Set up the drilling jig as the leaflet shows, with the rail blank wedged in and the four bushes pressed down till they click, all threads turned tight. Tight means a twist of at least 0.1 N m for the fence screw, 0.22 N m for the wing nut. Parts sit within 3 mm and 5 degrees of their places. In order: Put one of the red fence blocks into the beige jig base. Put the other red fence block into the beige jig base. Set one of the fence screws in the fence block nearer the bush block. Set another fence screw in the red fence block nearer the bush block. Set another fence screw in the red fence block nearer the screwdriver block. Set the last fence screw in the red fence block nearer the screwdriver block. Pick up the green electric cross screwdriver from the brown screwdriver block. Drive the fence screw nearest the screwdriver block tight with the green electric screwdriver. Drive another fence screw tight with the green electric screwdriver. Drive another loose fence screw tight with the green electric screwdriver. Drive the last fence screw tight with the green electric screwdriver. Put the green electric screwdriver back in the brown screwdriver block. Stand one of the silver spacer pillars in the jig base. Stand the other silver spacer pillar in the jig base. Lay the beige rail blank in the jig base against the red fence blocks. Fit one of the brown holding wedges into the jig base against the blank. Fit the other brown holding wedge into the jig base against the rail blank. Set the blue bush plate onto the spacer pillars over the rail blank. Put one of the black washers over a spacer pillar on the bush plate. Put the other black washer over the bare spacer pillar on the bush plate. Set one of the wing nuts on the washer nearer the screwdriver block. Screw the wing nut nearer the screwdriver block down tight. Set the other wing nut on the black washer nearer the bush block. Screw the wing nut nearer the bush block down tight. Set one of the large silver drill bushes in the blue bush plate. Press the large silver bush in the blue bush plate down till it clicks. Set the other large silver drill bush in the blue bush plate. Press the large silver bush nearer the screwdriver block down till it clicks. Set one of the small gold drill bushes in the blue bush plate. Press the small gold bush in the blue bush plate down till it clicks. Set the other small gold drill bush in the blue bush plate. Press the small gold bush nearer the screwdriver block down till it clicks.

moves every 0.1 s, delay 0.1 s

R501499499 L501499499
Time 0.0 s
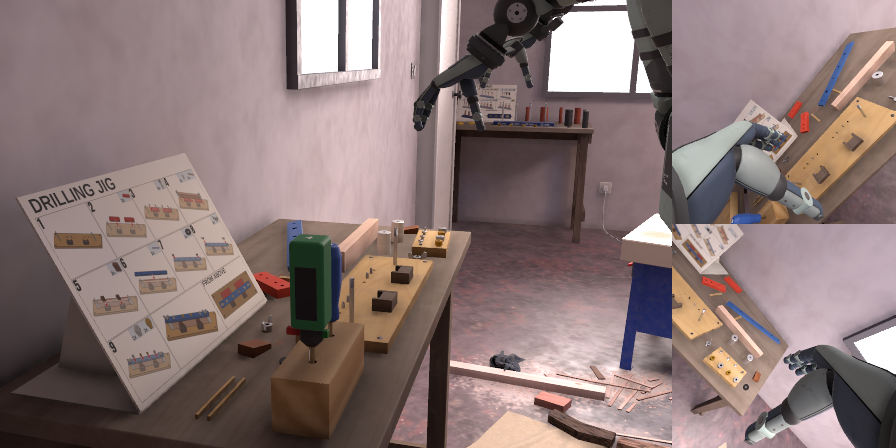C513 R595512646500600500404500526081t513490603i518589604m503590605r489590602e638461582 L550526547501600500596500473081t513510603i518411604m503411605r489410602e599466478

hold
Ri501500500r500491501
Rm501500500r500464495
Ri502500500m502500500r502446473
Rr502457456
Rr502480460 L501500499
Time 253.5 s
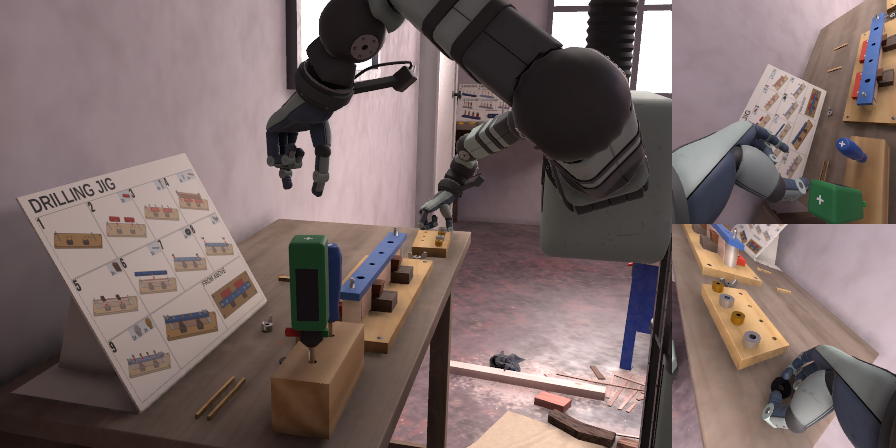C513 R563605673507594467403499476011t515522591i514555592m505537554r492534549e607531637 L493534458499600501569501427026t512487604i513434605m505464562r491466555e551507396

hold
R500498499t500505498i501493497r500501499
Rt500503499i500495498
R501498499m500500501r500501499
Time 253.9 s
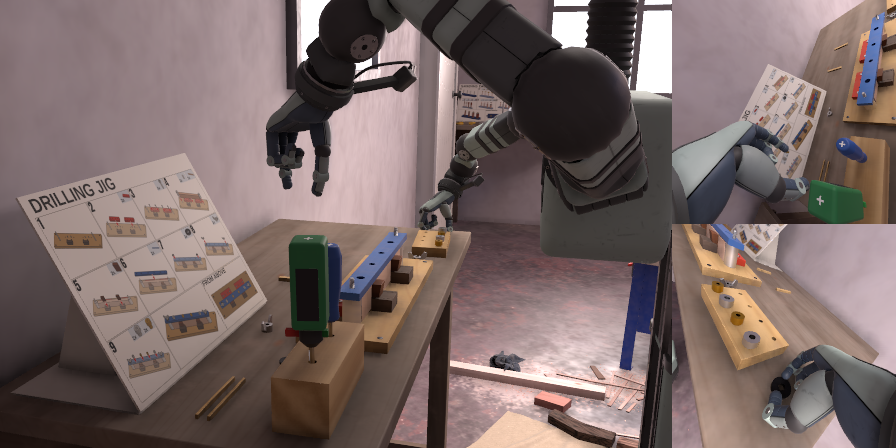C513 R563605673508594467403499476012t515522591i515555592m505538553r492535548e607530637 L492534458499600501569501427026t512487604i513434605m505464562r491466555e551507396

R501498499r500501500
hold
hold
R499488496500499500500
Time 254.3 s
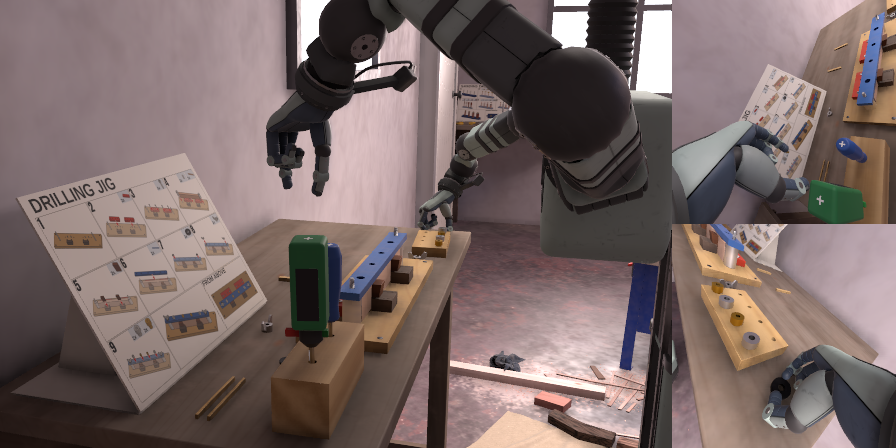C513 R563605673508594467403499476012t515522591i514555592m505538554r492536548e607530637 L492534458499600501569501427026t512487604i513434605m505464562r491466555e551507396

R497477491500497500500
R492472479500495500500
R489472467500493500500t500503498i501495498m500500501
R486473459500491500500t500504498i501494498
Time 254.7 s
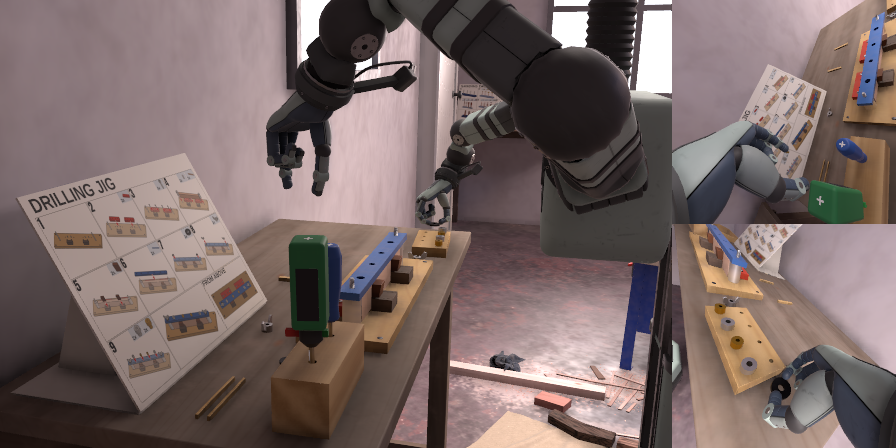C513 R560596667509594467404499471012t515522591i514555592m505538554r492536548e608525637 L492534458499600501569501427026t512487604i513434605m505464562r491466555e551507396

R484474455500491500500t500505497i501494497m500500499
R483476453500491500500t500506497i501493497r500500499
R483478453500491500500t500507497i501492496
R482480452499491500500t500508497i501491496
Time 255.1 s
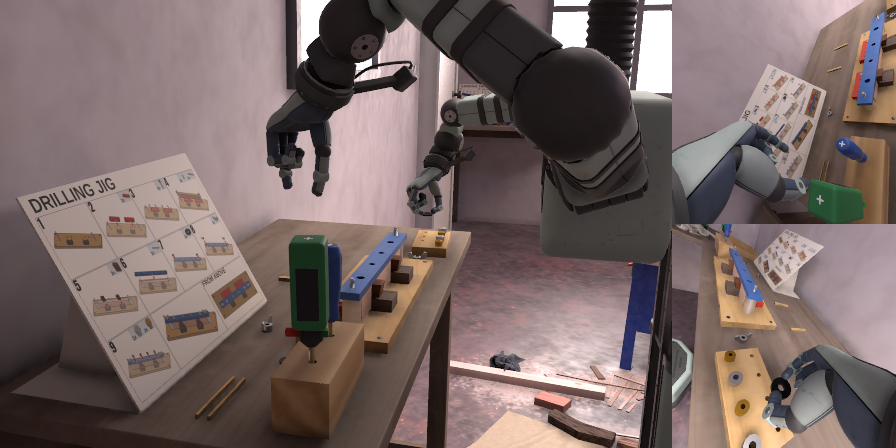C513 R553586648514594469409500458012t515522591i514555592m505538553r492536548e615522637 L493534458499600501569501427026t512487604i513434605m505464562r491466555e551507396

R482482452499492500500
R482484451500492500500
R482484451500491500500t500505497i501494497
R483486450499491500500t500506497i501493497
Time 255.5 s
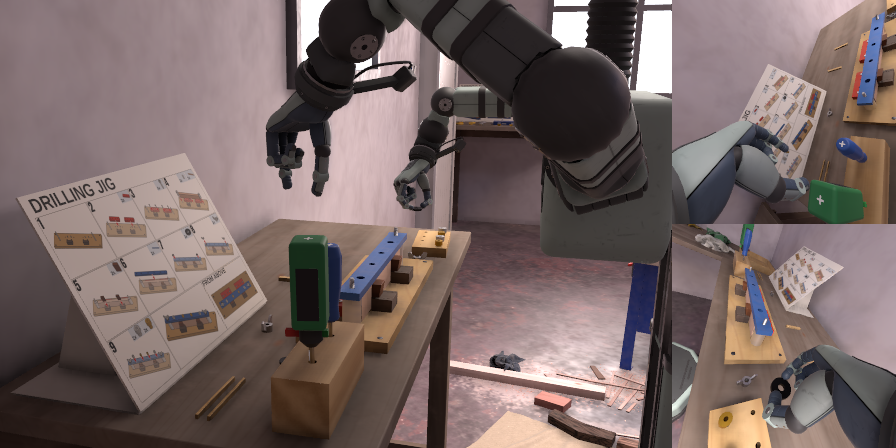C513 R545579627518594472415500447012t515522591i514555592m505538553r492536547e617521636 L492534458499600501569501427026t512487604i513434605m505464562r491466555e551507396

R483488450499491500500t500507497i501492496
R482491451499492501500i501491496
R482494452499492501500e478489498
R486500459499493500500i502491496
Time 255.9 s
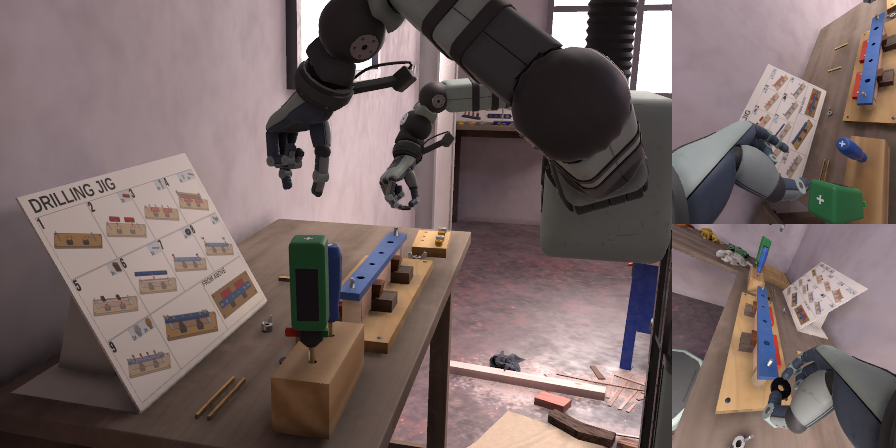C513 R537574606522594474423500436012t515522591i514555592m505538553r492536547e611515636 L492534458499600501569501427026t512487604i513434605m505464562r491466555e551507396

R489505468500494500500
R494510482500496501500
R498513493t500505497i501494497
R501509499t500503498i500496498
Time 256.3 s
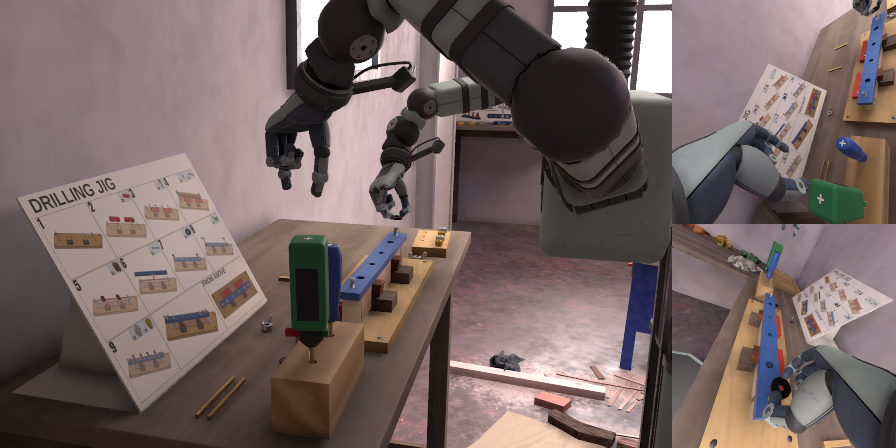C513 R532577594524594476429500430012t514522591i515555592m505538553r492536547e602512635 L492534458500600501569501427026t512487604i513434605m505464562r491466555e551507396

Rm500500501r500500501
hold
hold
hold
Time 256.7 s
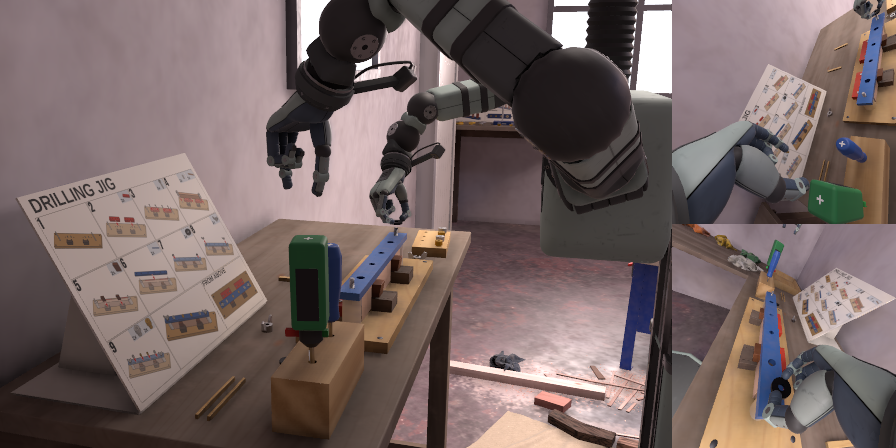C513 R532579594524594476429500430012t515522591i514555592m505538554r492536548e602512635 L492534458499600501569501427026t512487604i513434605m505464562r491466555e551507396

hold
hold
R501500501
hold
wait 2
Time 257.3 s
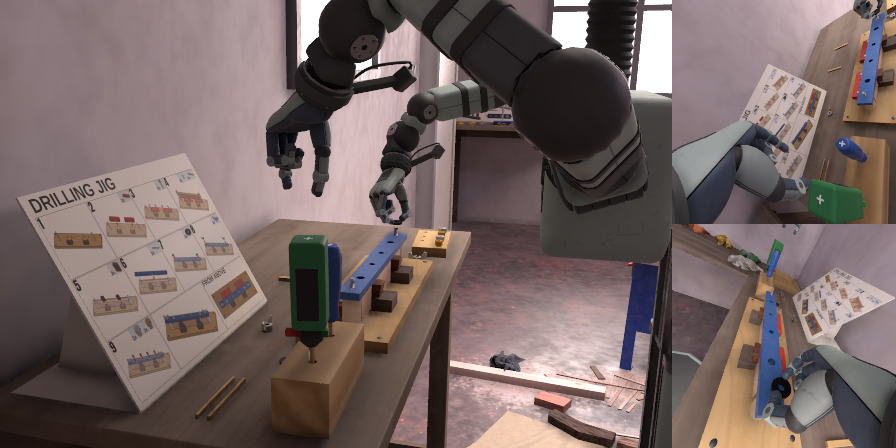C513 R532579595523594476429500430012t515522591i514555592m505538554r492536548e602512635 L492534458499600501569501427026t512487604i513434605m505464562r491466555e551507396

R501500500499500499500
R501502500497500498500
R501504500
R502505500
R502505500
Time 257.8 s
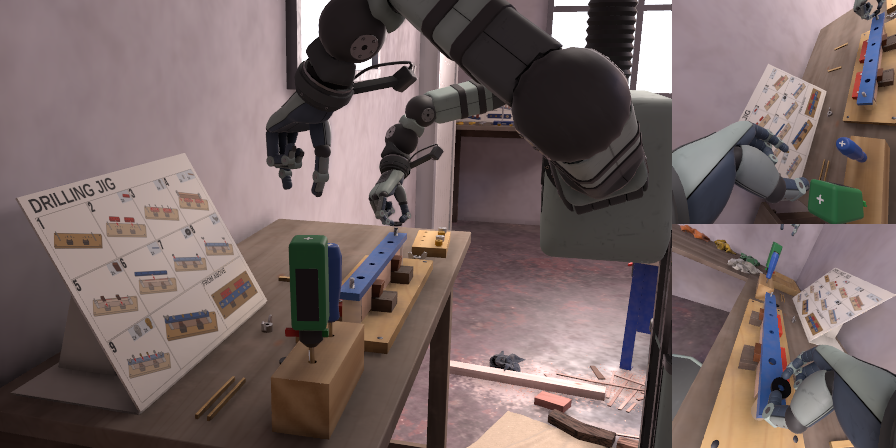C513 R532580595525593473428499430012t515522591i514555592m505538554r492536548e601513635 L492534458499600501569501427026t512487604i513434605m505464562r491466555e551507396

R501505499499500500500
R501506499
R501507500i501494498
R501505501i501495498
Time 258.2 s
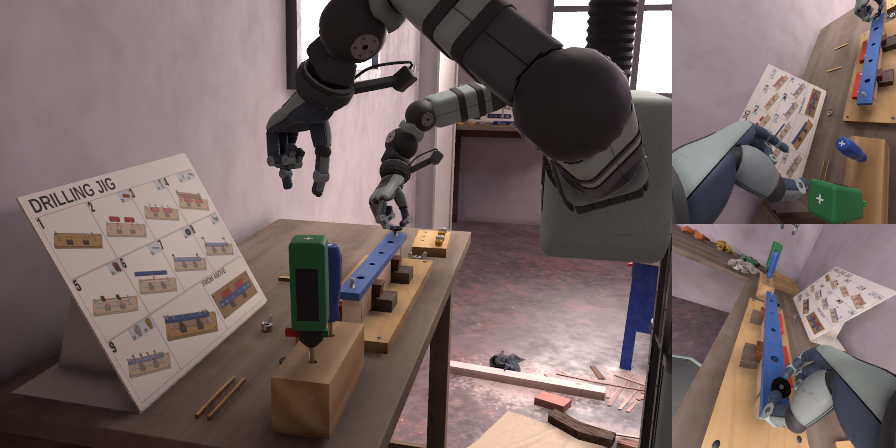C513 R532583595525593472429499430012t515522591i514555592m505538554r492536548e600514635 L493534458499600501569501427026t512487604i513434605m505464562r491466555e551507396

R501505500t499502499m500500501
R501504500
hold
hold
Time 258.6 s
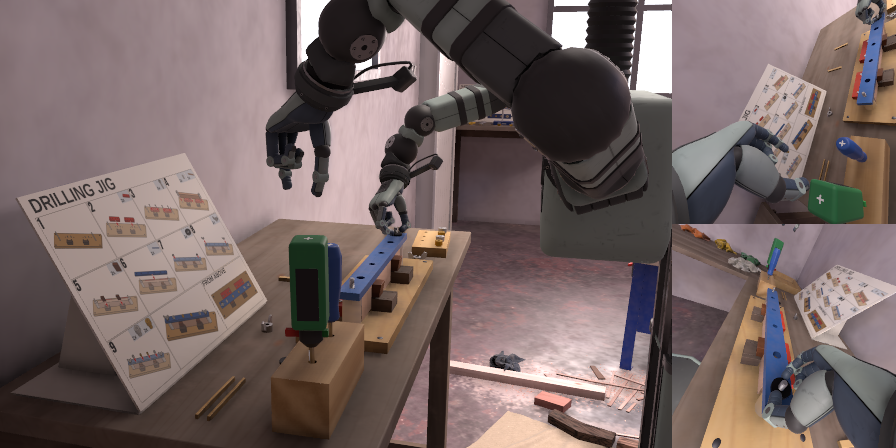C513 R532585595525593472429499430012t514522591i515555592m505538555r492536548e599514635 L492534458499600501569501427026t512487604i513434605m505464562r491466555e551507396

hold
Rt500501499i500497499
Rt501500500i500499500
Rt500499500i500501500
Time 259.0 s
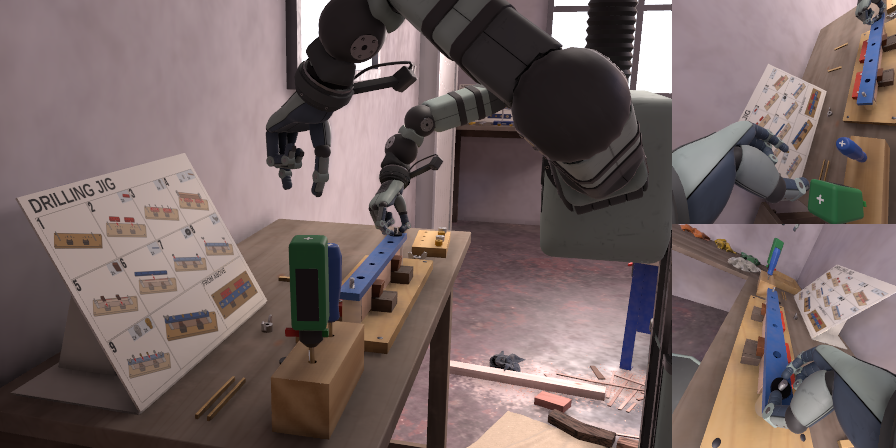C513 R532585595525593472429499430012t514522591i515555592m505538555r492536548e599514635 L492534458499600501569501427026t512487604i513434605m505464562r491466555e551507396

hold
Rt499498500i500502500
Rt499496500i499505500m500499503r500499503
Rt499493500i499508500m500500505r500499504
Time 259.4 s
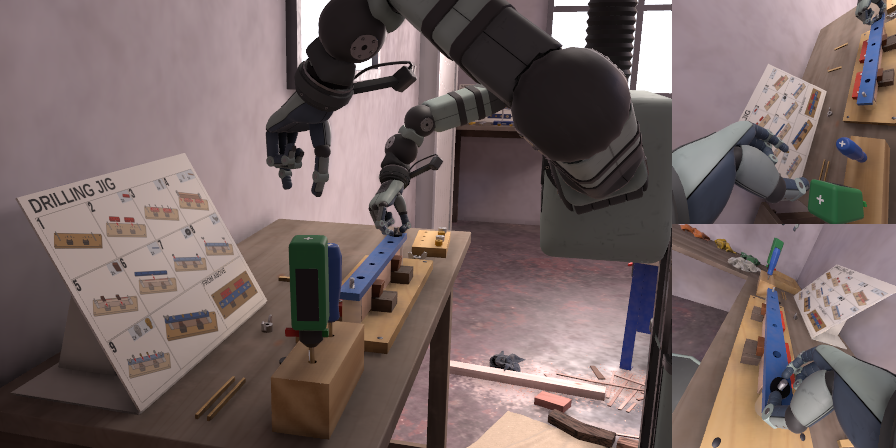C513 R532585595525593472428499430013t515521591i515556592m505538555r492536548e599514635 L492534458499600501569501427026t512487604i513434605m505464562r491466555e551507396

Rt499495500m500500505r500499505
Rm500500504r500499504
Rm500499503r500499503
hold
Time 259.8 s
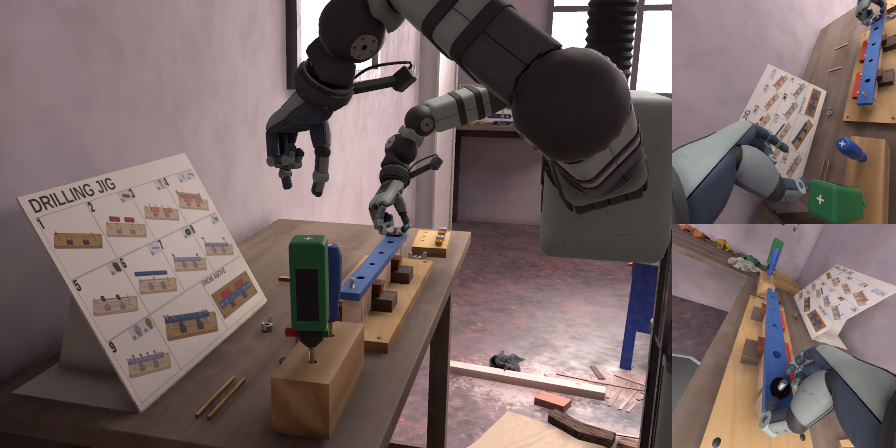C513 R532585595525593472428499430023t513515591i514564592m505537560r492534553e599514635 L492534458499600501569501427026t512487604i513434605m505464562r491466555e551507396

Rm500500501r500500501
R501495500
R501487500
R501485500
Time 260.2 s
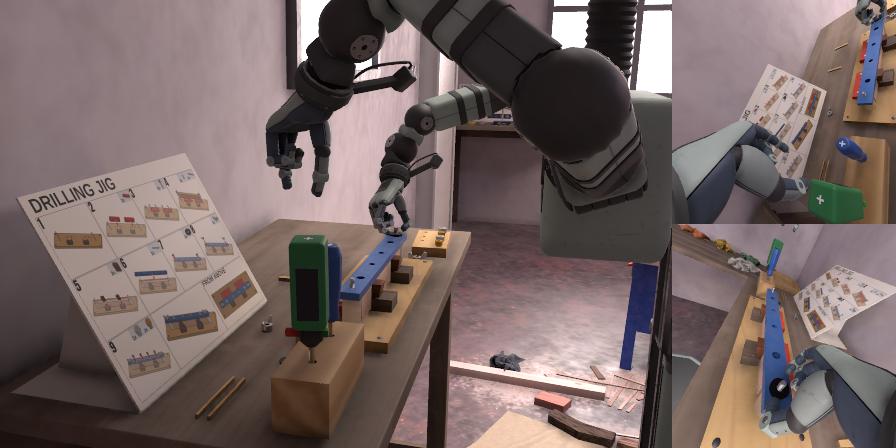C513 R532584595525593472428499430023t513515591i514564592m505537562r492534555e600514635 L492534458499600501569501427026t512487604i513434605m505464562r491466555e551507396

hold
hold
hold
R490495498t500501500i500498500
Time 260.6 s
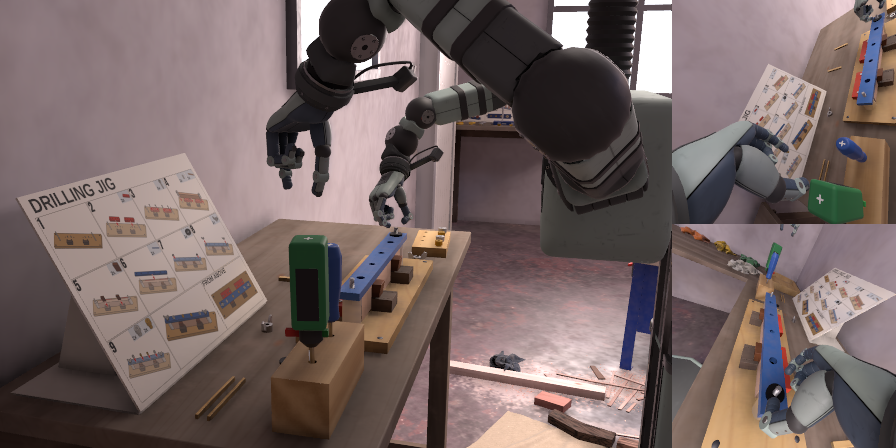C513 R532581595525593472428499430023t513515591i514564592m505537562r492534555e601513635 L492534458499600501569501427026t512487604i513434605m505464562r491466555e551507396

R478490495501501500500t500503499i500497499
R470491484501502500500t500501500i500499500
R467495472500503500500
R468500464500503501500
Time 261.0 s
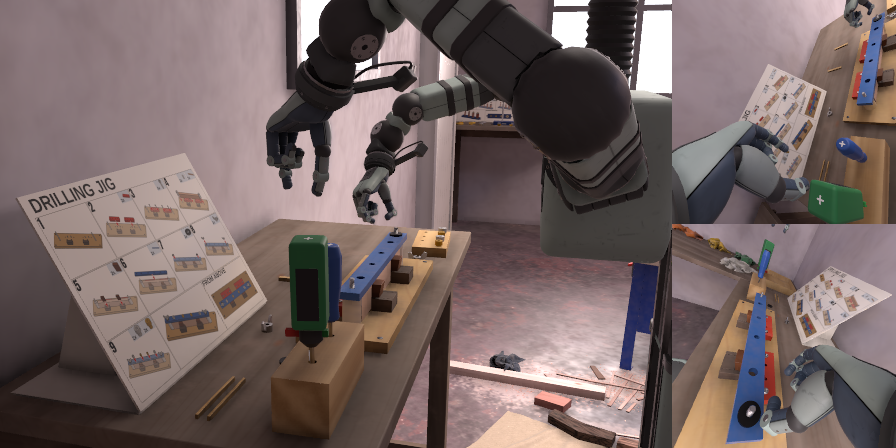C513 R522578590525593473427499431020t513516590i514562592m505537562r492534555e593510633 L492534458499600501569501427026t512487604i513434605m505464562r491466555e551507396

R470503460501503501500
R473504457500504501500e467502486
R475506456500504501500e466506484
R477507455500503501500e466505481
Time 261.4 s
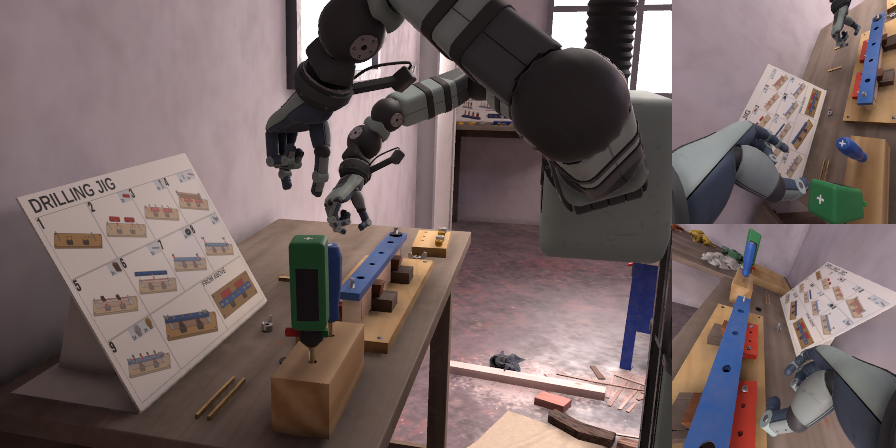C513 R508579573523593472424500435021t513516591i514563592m505537562r492534555e578509627 L492534458499600501569501427026t512487604i513434605m505464562r491466555e551507396

R478508455500503501500e466505478
R479509455500503501500e467505476
R480509454500503501500e467508474
R481510454501503500500e468508471
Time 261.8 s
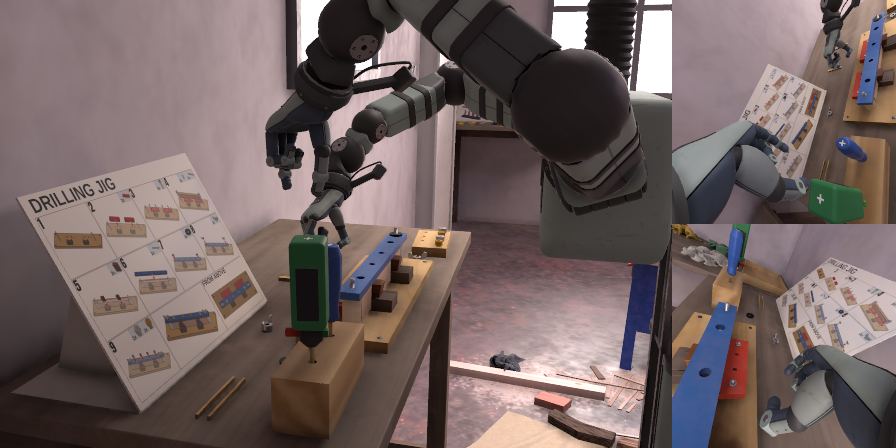C513 R498583553522593471421499438021t513516591i514563592m505537562r492534555e564511618 L492534458499600501569501427026t512487604i513434605m505464562r491466555e551507396

R483510454501503500500e470509469
R484510453500503501500
R485511453500504501500
R486512453500504501500
